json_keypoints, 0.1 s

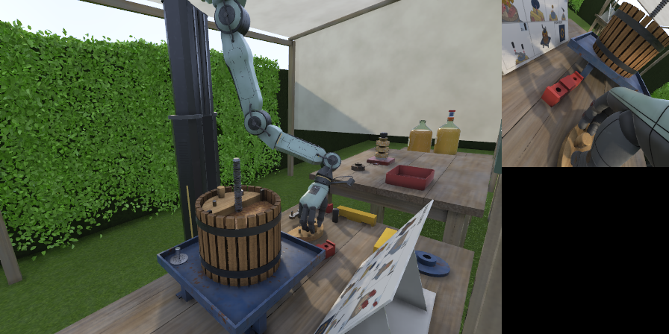R 421 -136 44, 0 0 -100, -56 -83 1, 38, tips 19 28 149, 31 85 150, 8 85 150, -13 49 80. Base. Camera 412 -1020 519, -25 93 -26, 97 25 -3
{"arm": {"points": [421.4, -135.1, 163.9, 437.3, -111.4, 43.7, 404.7, -159.7, 44.0], "thumb": [19.2, 27.5, 148.5], "index": [31.0, 84.7, 149.9], "middle": [8.1, 85.0, 149.6], "ring": [-13.4, 48.6, 79.5]}, "base": [0.0, 0.0, 0.000]}

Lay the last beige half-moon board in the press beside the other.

{"arm": {"points": [421.4, -135.3, 162.1, 436.4, -113.2, 42.0, 406.0, -158.4, 42.2], "thumb": [19.0, 28.7, 148.5], "index": [31.0, 83.7, 149.9], "middle": [8.1, 84.0, 149.6], "ring": [-13.4, 48.3, 79.1]}}
